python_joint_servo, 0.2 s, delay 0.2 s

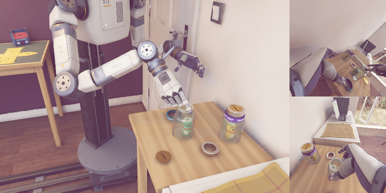R joints 34 27 -36 107 8 -83 95, 636 -159 148, 39 40 -83, 71 -70 0, 59, tips 15 -4 125, 15 97 125, 6 44 73, -10 41 63, -22 40 58. L joints -9 13 -9 125 25 -39 66, 509 96 151, 43 -85 -31, -89 -45 0, 96, tips 15 12 123, 21 -106 124, 4 -106 125, -13 -107 122, -28 -104 102. Torso joints 719. Camera 941 -765 557, -54 67 -50, 78 63 0
right.servo_j([0.602, 0.471, -0.634, 1.861, 0.138, -1.454, 1.654])
right.gripper.move(0.059)
right.move_thumb(0.015, -0.004, 0.125)
right.move_index(0.015, 0.097, 0.125)
right.move_middle(0.006, 0.044, 0.073)
right.move_ring(-0.010, 0.041, 0.063)
right.move_little(-0.022, 0.040, 0.058)
left.servo_j([-0.151, 0.222, -0.162, 2.178, 0.437, -0.678, 1.156])
left.gripper.move(0.096)
left.move_thumb(0.015, 0.012, 0.123)
left.move_index(0.021, -0.106, 0.124)
left.move_middle(0.004, -0.106, 0.125)
left.move_ring(-0.013, -0.107, 0.122)
left.move_little(-0.028, -0.104, 0.102)
torso.move(0.719)

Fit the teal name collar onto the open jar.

right.servo_j([0.610, 0.470, -0.630, 1.867, 0.144, -1.467, 1.649])
right.move_thumb(0.015, -0.004, 0.124)
right.move_middle(0.006, 0.044, 0.074)
right.move_ring(-0.010, 0.040, 0.066)
right.move_little(-0.021, 0.039, 0.059)
